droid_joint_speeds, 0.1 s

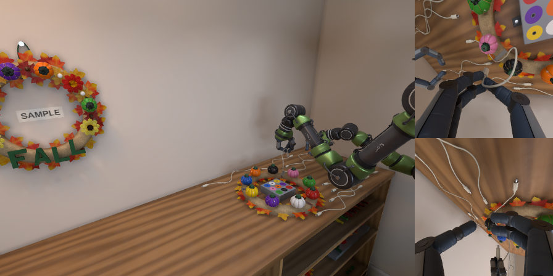R joints -19 2 116 -13 -53 -133, 596 -28 140, 45 43 -79, -89 32 -33, 22, tips 0 -20 129, 12 19 130, -12 18 130. L joints -4 25 108 -12 -110 -110, 613 143 193, 14 -46 -88, 44 82 -36, 0, tips 0 6 144, 12 -8 147, -12 -1 144. Torso joints 612. Base. Camera -94 1071 630, 81 -49 -31, -53 -85 -3

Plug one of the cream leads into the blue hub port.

[-0.19, 0.34, -0.29, -0.28, -0.69, -0.13, 0.83, 0.000, 0.000, 0.000, 0.000, 0.000, 0.000, 0.000, 0.000, 0.000, 0.23, -0.01, -0.09, -0.28, 0.04, -0.43, 1.00, 0.000, 0.000, 0.000, 0.000, 0.000, 0.000, 0.000, 0.000, 0.000, 0.000, 0.000, 0.000, 0.00]
